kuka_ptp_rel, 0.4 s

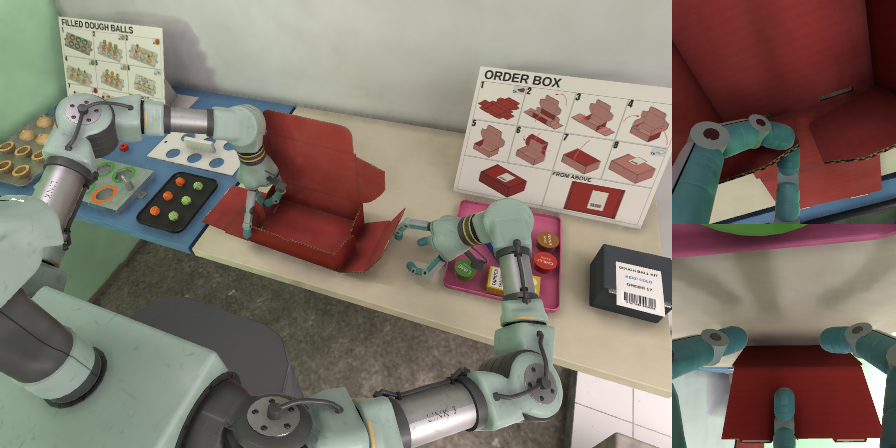R joints 57 50 -45 80 140 -102 -93, 543 -253 843, 4 72 -69, -84 40 37, 62, tips 0 -39 141, 33 20 141, -33 20 141. L joints 108 20 -120 81 136 -83 84, 563 118 845, -1 0 -100, -99 -12 1, 69, tips 0 113 126, 5 2 134, -10 -2 137. Torso joints 250. Base. Camera -16 -370 1593, 58 30 -76, 37 -92 -8

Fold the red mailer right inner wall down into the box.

R: PTP_REL {A1 0.06, A2 0.17, A3 -0.07, A4 0.32, A5 0.09, A6 0.10, A7 0.17}
R: GRIP(62.0)
L: GRIP(67.4)
SET_base({forward -0.1, left 0.0, turn_left -0.04})
